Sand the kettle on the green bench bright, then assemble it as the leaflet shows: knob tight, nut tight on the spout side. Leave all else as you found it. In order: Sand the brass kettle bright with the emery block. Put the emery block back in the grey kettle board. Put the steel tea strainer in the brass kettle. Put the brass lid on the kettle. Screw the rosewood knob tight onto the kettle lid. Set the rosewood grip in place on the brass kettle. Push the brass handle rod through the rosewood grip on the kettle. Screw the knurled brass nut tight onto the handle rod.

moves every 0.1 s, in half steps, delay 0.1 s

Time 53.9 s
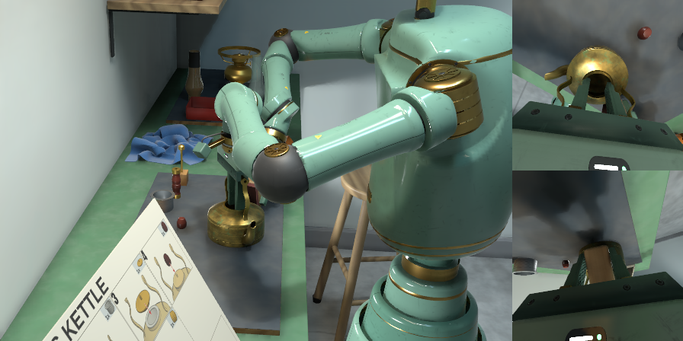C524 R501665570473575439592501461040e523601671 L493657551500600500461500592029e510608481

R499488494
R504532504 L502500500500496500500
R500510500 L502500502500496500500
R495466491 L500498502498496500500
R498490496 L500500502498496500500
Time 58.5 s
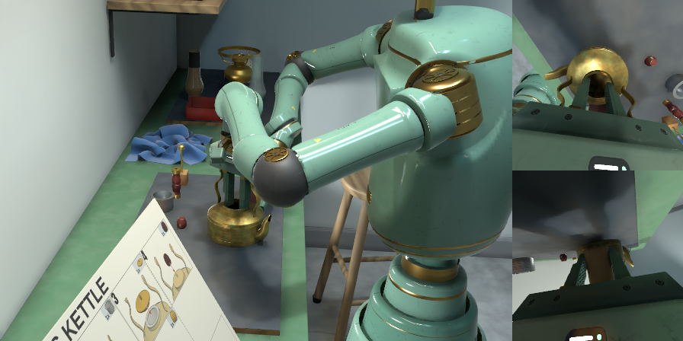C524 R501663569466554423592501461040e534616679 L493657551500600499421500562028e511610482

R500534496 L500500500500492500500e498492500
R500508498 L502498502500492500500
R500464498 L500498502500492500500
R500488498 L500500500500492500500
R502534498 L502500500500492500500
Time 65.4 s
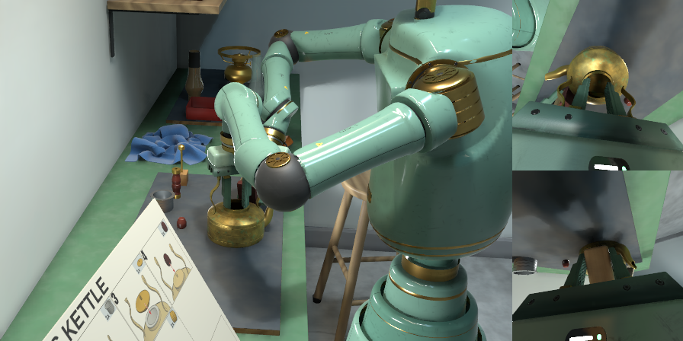C524 R501665570473575439592501461040e523602671 L493657551500600499405500468028e511611482

R495484495 L502500504500496500500
R503534506 L500500502500496500500
R503530506 L500500504500496500500
R498492496
R497478492 L500500502502498500500
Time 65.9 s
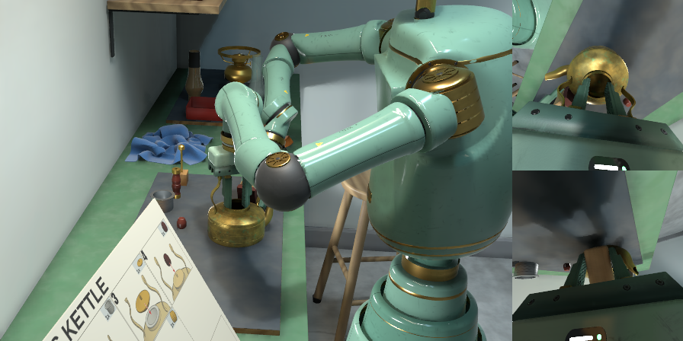C524 R501665570474575439592501461040e523602672 L493657551500600499407499464028e511612482

hold
hold
hold
hold
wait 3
R495480495 L502500504500498500500
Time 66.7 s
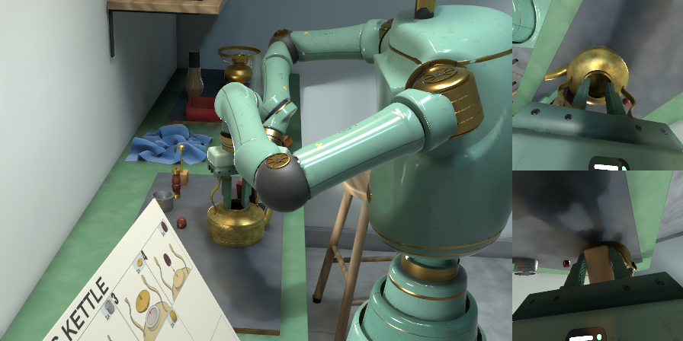C524 R500663569474575440592501461040e523601671 L493657551500600499407500464028e512612482

R495470493e491474493 L502500504500496500500
R498506500e495490495 L502500502500496500500
R503542508494500503500e511528509 L500500502500494500500
R498516502467500514500 L500500504500486500500
R491474493444500525500 L500500504500478500500
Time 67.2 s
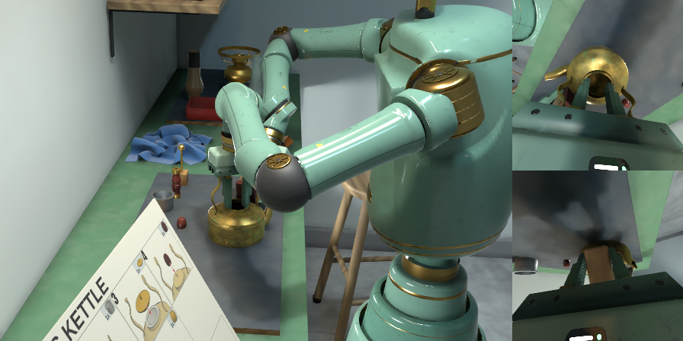C524 R500665570472572436592501461040e527605675 L493657551500600499409500460028e512612482

R494496497458500519500 L502500504500484500500
R498534500 L502500502500494500500
R500508498 L502500502
R500464498 L502500502500498500500
R500490498
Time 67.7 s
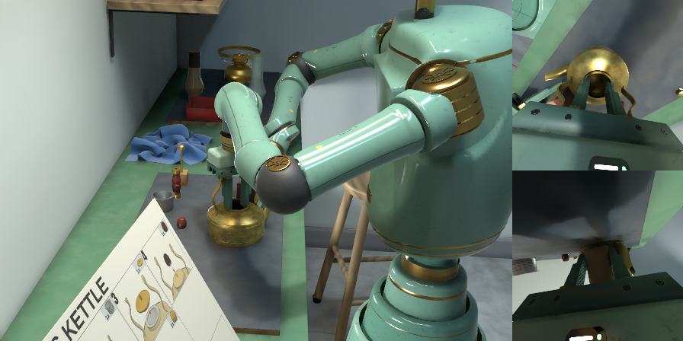C524 R499665569466552421592501461040e535616680 L493657551500600499413500451028e512613482

R500534498498500500500
R500508498 L500500502500498500500
R500462498
R500488498
R500534498 L502500502500498500500
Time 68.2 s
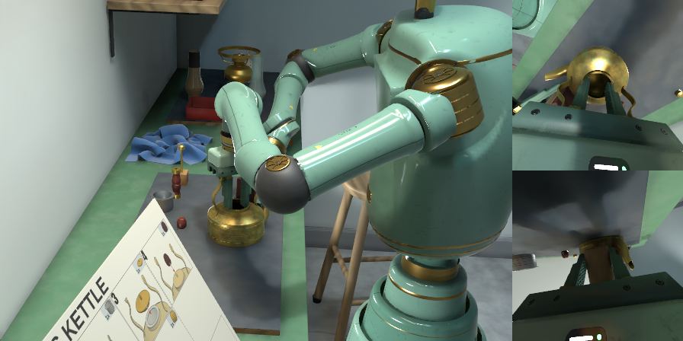C524 R499662569466551421592501461040e535614680 L493657551500600499414499450028e512613483

R500508498
R500462498
R500488498 L502500502502498500500
R500534498
R500508498 L500500502500498500500
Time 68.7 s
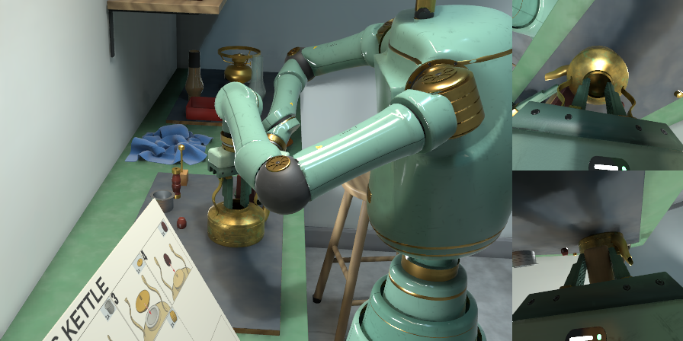C524 R499663569466552421592501461040e535615680 L493657551500600499414499448028e512613483

R500462498
R500488498
R500534498 L502500502500498500500
R500508498
R500462498 L500500502500498500500
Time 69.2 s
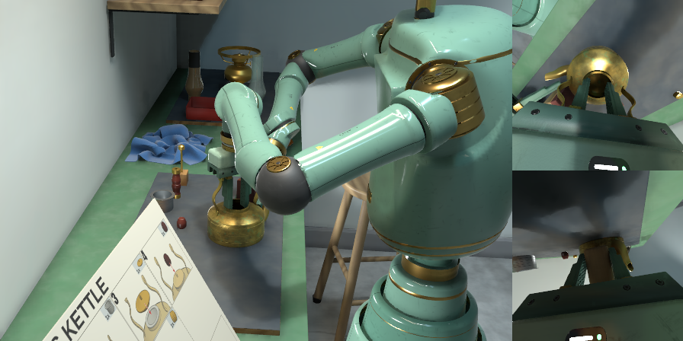C524 R499666569466551421592501461040e536616680 L493657551500600499415499447028e512613483

R500488498
R500534498
R500506498 L502500502500498500500
R500462498
R498488498 L502500502502498500500
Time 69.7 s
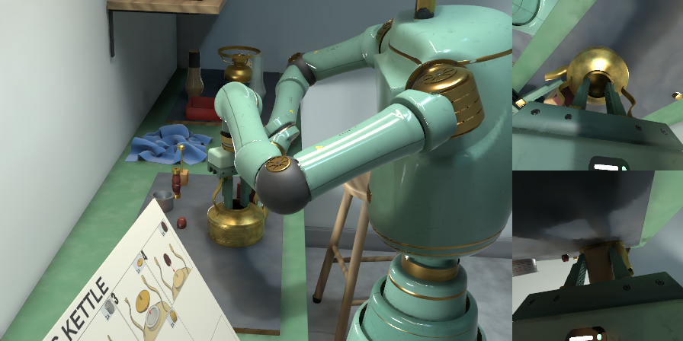C524 R499664569466551421592501461040e535615680 L493657551500600499416499446028e512613483

R500534498
R500506498 L500500502500498500500
R500460498
R500488498 L502500502500498500500
R500536498
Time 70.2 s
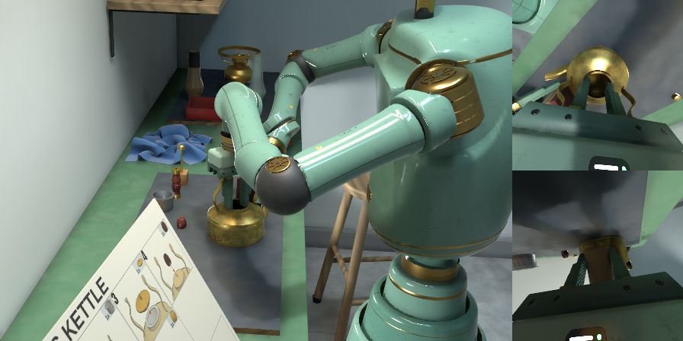C524 R499662569466552421592501461040e535615680 L493657551500600499417499445028e512614483

R500508500 L502500502500498500500
R498462498
R498488498 L500500502
R500536498 L500500502500498500500
R500524498
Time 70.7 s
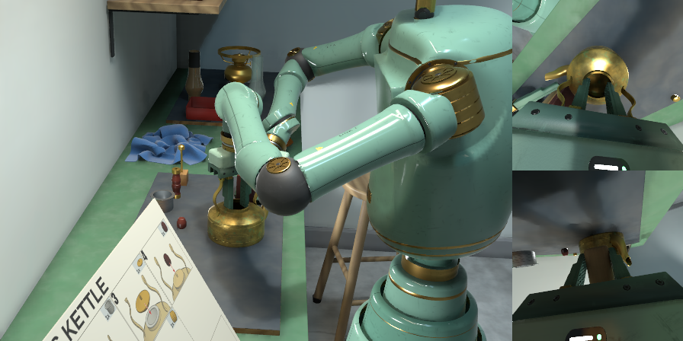C524 R499664569466551421592501461040e536617680 L493657551500600499417499444028e512614483

R500486498
R500478498
R500490498
hold
hold
hold
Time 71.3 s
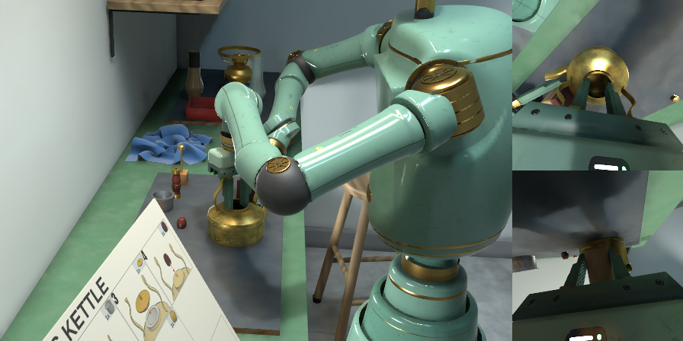C524 R499664569466552421592501461040e535616680 L493657551500600499418499443028e512614483

hold
R503492506 L500500502500536500500
R505488511 L500500502502576500500
R506488515 L502500500500590500500
R506490515 L502500500500590500500
R503494510 L500500498500590498500
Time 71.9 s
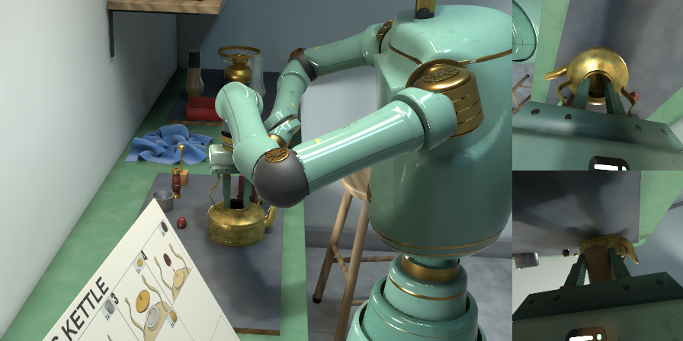C524 R500662572466551421592501461040e537614683 L493657551500600499400500501028e510608482

L502500498500592498500
L502500500500590498500
L502500502500590498500
L502500500500590498500
L502500500500590498500
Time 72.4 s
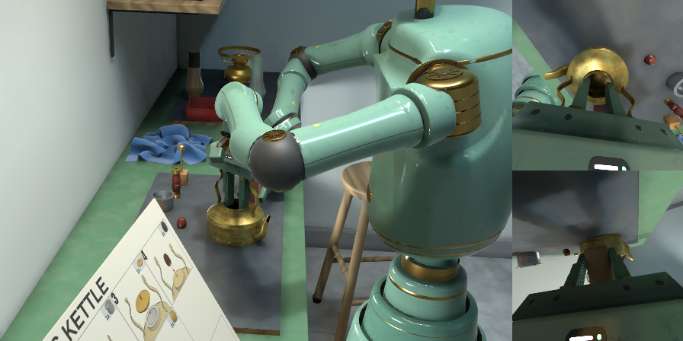C524 R500662573466551421592501461040e537614683 L493657551499600499436500577028e509601481

L502500500500590498500
L502500500500584498500
L502500500500554498500
hold
hold
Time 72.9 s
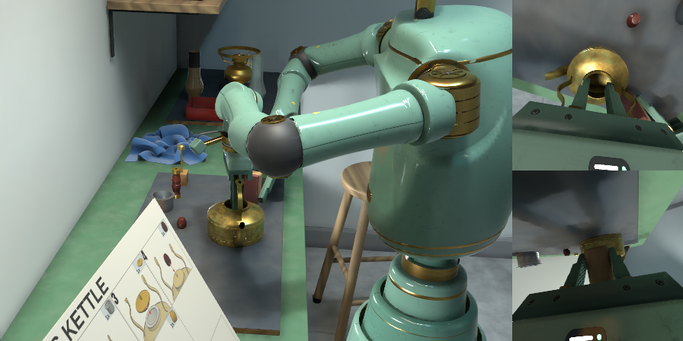C524 R500662573466551421592501461040e537614683 L493657551500600499488501599028e508596481

L500498500500500500490
L500498500500500500490
L500500500500498498490
L502500500500498498492
L502498500500500500500
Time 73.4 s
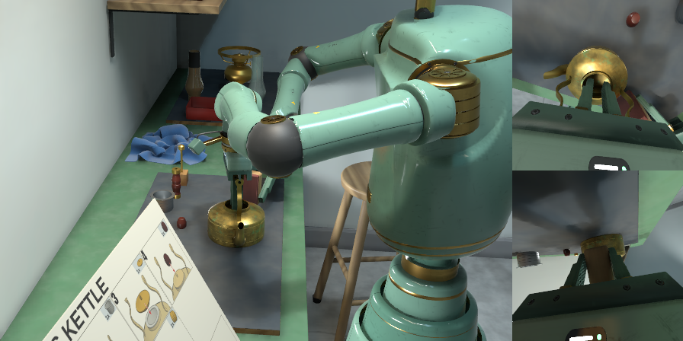C524 R500662573466551421592501461040e537614683 L493657551501600499488501599009e508596481

hold
hold
hold
R503500506496510486500 L500488500
R505500511493522471500 L500478500
R506498519486536449500 L502474502
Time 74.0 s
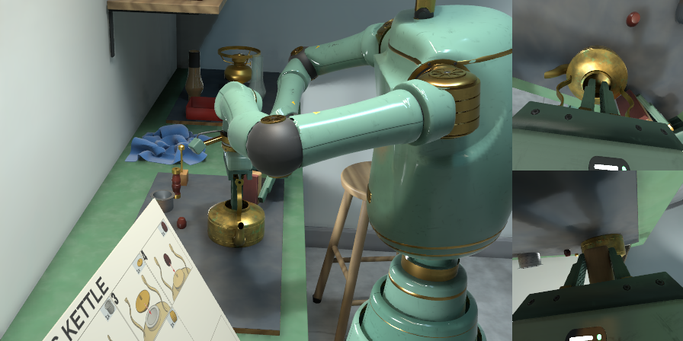C524 R500662574465552422590494456040e539615684 L493656551500600499488501599010e508595481

R509498525482548432500 L502476502
R509498529479554424500 L500484500
R509500529479556422500
R509500529481558424500
R511498529481560426500
